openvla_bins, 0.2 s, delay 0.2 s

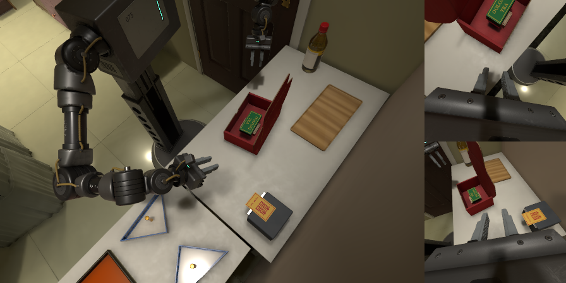R -3 74 790, 73 -19 65, 60 63 -49, 28. L 211 -374 1117, 1 78 62, -97 -14 20, 28. Base. Camera 1005, -10 -45 -89

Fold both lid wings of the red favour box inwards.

158 114 143 108 103 125 66 154 141 104 132 135 143 66 128 128 128
